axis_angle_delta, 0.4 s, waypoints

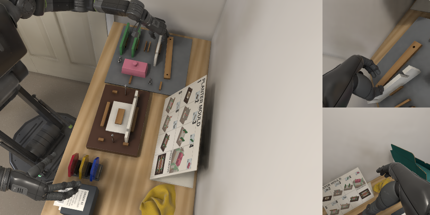R 533 -195 385, 30 82 -48, 94 -33 3, 96, tips 15 -12 123, 21 106 124, 4 106 125, -13 107 122, -28 104 102. L 435 612 149, -4 30 -95, -96 -28 -5, 28, tips 15 -25 124, 24 -68 125, 6 -68 125, -10 -40 66, -21 -39 59. Base. Camera 807 -281 1151, -15 47 -87, 88 46 10

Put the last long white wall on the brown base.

right position: 0.0 0.0 0.0
left position: -1.0 4.5 -4.7; rotation: 0.37 0.89 0.25 4.2; thumb: 0.0 -0.1 0.0; index: 0.0 0.0 0.0; middle: 0.0 0.0 0.0; ring: 0.0 0.0 -0.1; little: 0.0 0.0 0.0
base: 0.0 0.0 0.0
